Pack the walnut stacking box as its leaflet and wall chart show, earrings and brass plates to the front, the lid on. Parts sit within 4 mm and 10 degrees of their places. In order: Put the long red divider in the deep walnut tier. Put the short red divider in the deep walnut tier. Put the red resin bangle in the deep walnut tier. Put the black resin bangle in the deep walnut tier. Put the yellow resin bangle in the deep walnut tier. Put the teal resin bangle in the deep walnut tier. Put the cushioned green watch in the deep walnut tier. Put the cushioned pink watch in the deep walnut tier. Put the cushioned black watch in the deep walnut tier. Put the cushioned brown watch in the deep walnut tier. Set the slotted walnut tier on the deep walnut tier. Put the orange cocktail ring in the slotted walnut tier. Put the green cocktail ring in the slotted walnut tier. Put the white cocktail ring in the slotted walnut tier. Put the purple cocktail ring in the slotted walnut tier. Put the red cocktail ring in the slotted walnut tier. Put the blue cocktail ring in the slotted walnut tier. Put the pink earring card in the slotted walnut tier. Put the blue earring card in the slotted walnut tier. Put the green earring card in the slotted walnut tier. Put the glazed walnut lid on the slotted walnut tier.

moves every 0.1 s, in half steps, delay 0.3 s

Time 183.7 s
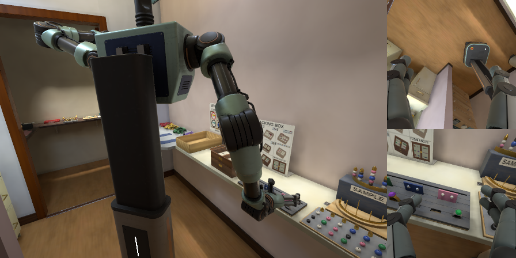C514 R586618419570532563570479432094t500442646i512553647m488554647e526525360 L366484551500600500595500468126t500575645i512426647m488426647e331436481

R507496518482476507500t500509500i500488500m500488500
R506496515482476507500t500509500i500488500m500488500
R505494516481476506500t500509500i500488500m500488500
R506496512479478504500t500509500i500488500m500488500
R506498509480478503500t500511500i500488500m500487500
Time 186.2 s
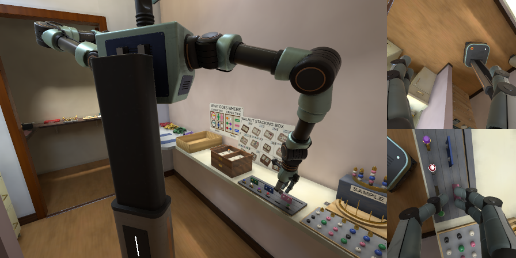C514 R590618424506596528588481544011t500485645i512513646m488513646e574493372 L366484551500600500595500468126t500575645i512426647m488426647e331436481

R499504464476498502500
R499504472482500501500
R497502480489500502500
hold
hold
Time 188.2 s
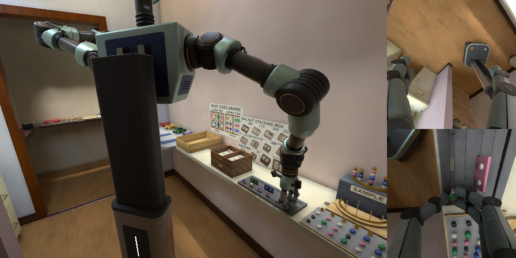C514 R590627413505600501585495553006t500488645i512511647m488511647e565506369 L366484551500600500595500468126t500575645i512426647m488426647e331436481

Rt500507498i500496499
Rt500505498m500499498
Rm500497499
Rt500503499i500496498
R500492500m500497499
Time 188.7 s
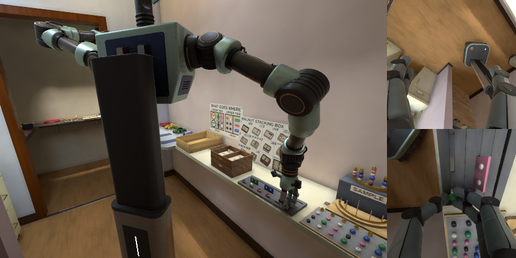C514 R590627413505600501585495553004t500489645i512511647m488509647e565506369 L366484551500600500595500468126t500575645i512426647m488426647e331436481

R500478500
R498460506
R495444516
R484438538
R472436564502500501500
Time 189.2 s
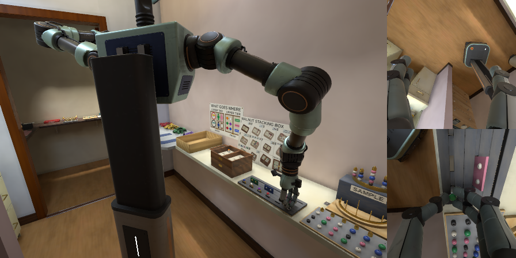C514 R590624413505600501585495553004t500488646i512510646m488508646e570500370 L366484551500600500595500468126t500575645i512426647m488426647e331436481

R463444582
R459454592500502500500
R461460596
R459468594t500504498
R458472596502502501500
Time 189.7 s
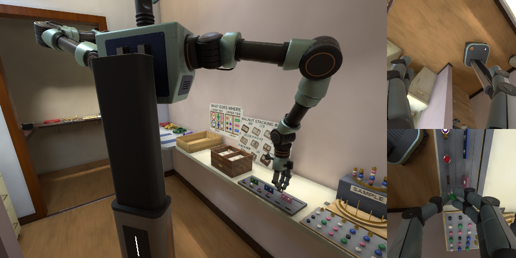C514 R583608432506600501585495552004t500488646i512510646m488508646e584485384 L366484552500600500595500468126t500575645i512426647m488426647e331436481

R459476599
R459480602
R458484606
R459486602
R456486602500502500500
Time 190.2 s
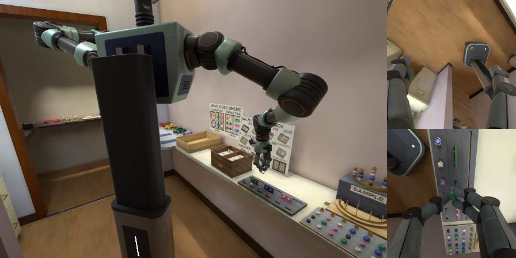C514 R573601456505600502586495551003t500488645i512510646m488508646e563521381 L366484551500600500595500468126t500575645i512426647m488426647e331436481

R457488600
R457490600
R458492603
R459492602500502500500
R459494599
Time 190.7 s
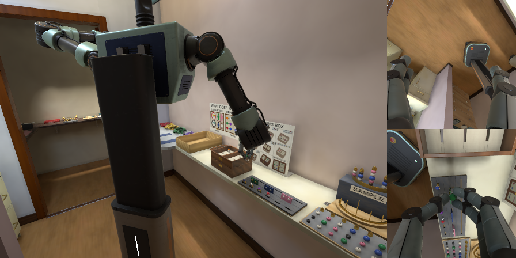C514 R562598484505600502586495551003t500488645i512510646m488508646e538547409 L366484552500600500595500468126t500575645i512426647m488426647e331436481

R459496602
R459498602
R460500600t500505498i500495498
R462502594503502500500
R465506586
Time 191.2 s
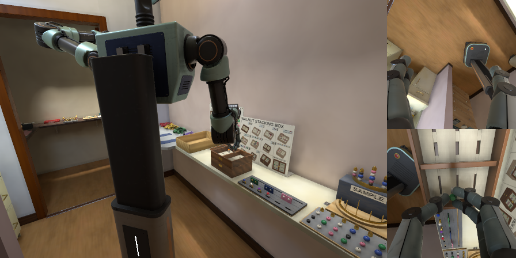C514 R549597515504600501587496550003t500488645i512510646m488508646e521548440 L366484552500600500595500468126t500575645i512426647m488426647e331437481

R477520560
R488538529
R496546505
R502538497
R504522495
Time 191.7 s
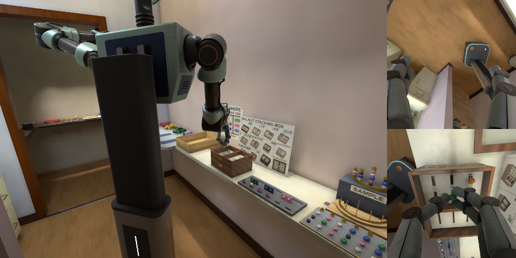C514 R542601534505600501587495549003t500489645i512510646m488508646e517541457 L366484552500600500595500468126t500575645i512426647m488426647e331437480

R502510497
hold
hold
hold
hold
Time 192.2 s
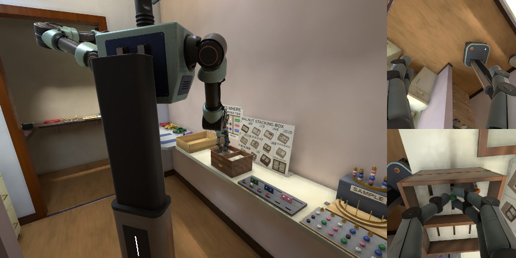C514 R542608535505600502587495549003t500489645i512510646m488508646e517541457 L366484551500600500595500468126t500575645i512426647m488426647e331437480

R501498496
R502496494
hold
hold
hold
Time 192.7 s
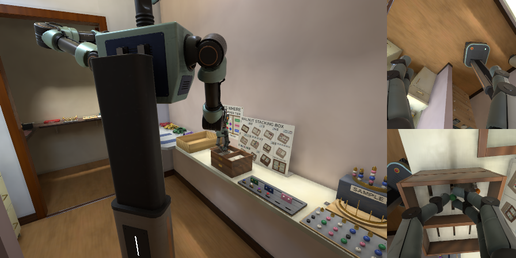C514 R542608534505600502587495549003t500489645i512510646m488508646e517541457 L366484552500600500595500468126t500575645i512426647m488426647e331437480

R501500498498498499500
R503506500496496502500
R503508500493494502500
R504508498
R501506498
R500506497
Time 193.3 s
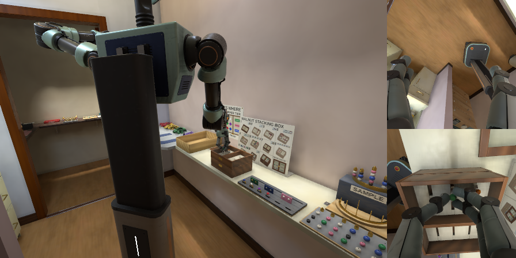C514 R542609534504600499586497551003t500489645i512510646m488508646e518540459 L366484552500600500595500468126t500575645i512426647m488426647e331437480

R500508497
R500510497
R501496496
hold
hold
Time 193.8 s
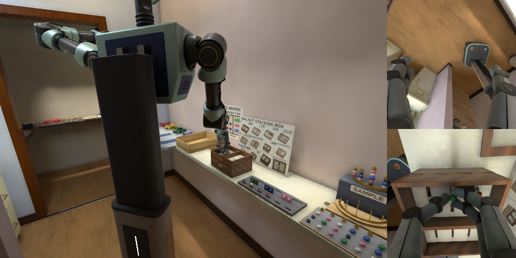C514 R542611535504600499586497552003t500489645i512509646m488508646e519540460 L366484551500600500595500468126t500575645i512426647m488426647e331437480

hold
hold
hold
R500492497t500503499i500496499m500499500
R501486498
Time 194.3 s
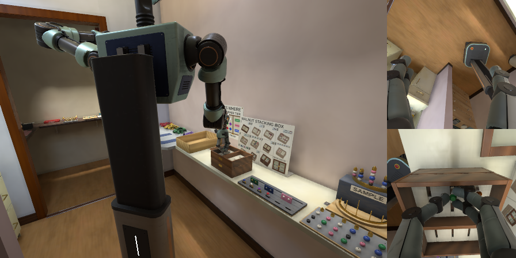C514 R542610535504600498586497552003t500489645i512510646m488508646e518540459 L366484552500600500595500468126t500575645i512426647m488426647e331437480

R501486498
R501488498
hold
hold
hold
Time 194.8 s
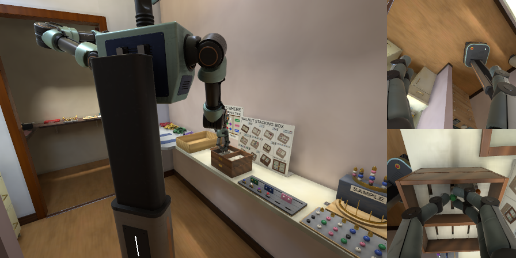C514 R542608535504600498586497552004t500489645i512510647m488509647e518540459 L366484552500600500595500468126t500575645i512426647m488426647e331437480

R502500497t500504499m500498499
R502506497498500499500
R501508498497500498500i500495498
R501508498
R501506498
R502506497
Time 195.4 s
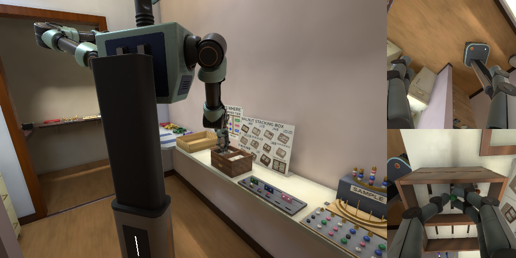C514 R542609535505600497585497552003t500489645i512510647m488508646e518540460 L366484552500600500595500468126t500575645i512426647m488426647e331437480

R502508497
R501510496
R500498497t500505498
Rm500499500
Rm500498500
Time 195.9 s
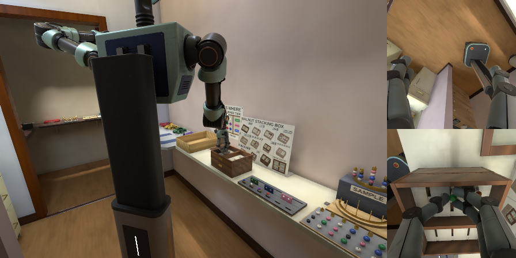C514 R542611535505600497585497552003t500489645i512509646m488508646e518539461 L366484551500600500595500468126t500575645i512426647m488426647e331437480

hold
R502498497
hold
R501496496t500503499i500496499
R500492497
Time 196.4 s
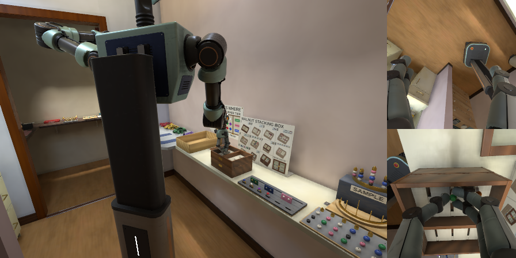C514 R542610535505600497585497552003t500489645i512509646m488508647e518539460 L366484552500600500595500468126t500575645i512426647m488426647e331437480

R501488498
R501486498i500496498
R502488497
hold
hold
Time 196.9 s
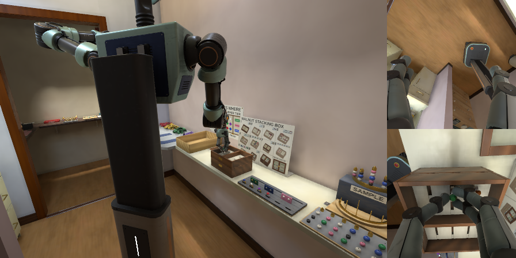C514 R542608535505600497585497552003t500489645i512509646m488508647e518539460 L366484552500600500595500468126t500575645i512426647m488426647e331437480

hold
R500500497500502500500
R501506496
R501508496
R501508496
R501506498501500498500
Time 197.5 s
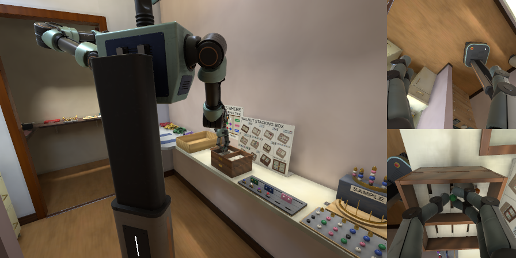C514 R542608535505600497586497551003t500489645i512510646m488508647e518540460 L366484552500600500595500468126t500575645i512426647m488426647e331437480

R501506498
R500508497
R501510496
R501496496t500505498m500499500
hold
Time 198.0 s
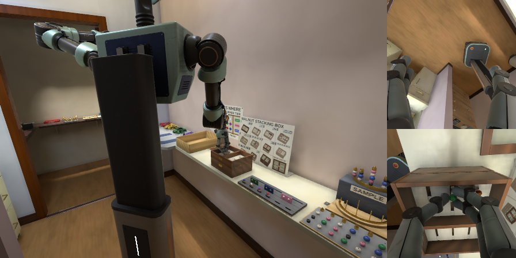C514 R542611535506600497586496551003t500489645i512509646m488508647e518539460 L366484552500600500595500468126t500575645i512426647m488426647e331437480

hold
Rm500498499
R501498498
hold
R501494496t500504499
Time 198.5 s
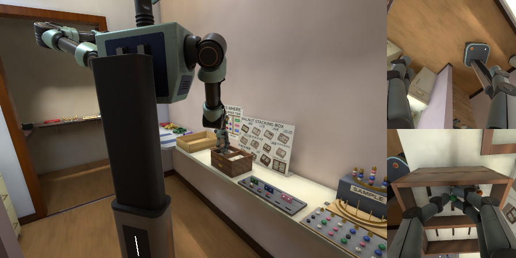C514 R542610534506600497586497551003t500489645i512510646m488508647e518540460 L366484552500600500595500468126t500575645i512426647m488426647e331437480

R502490497
R501488498
R501488498
R500490497
hold
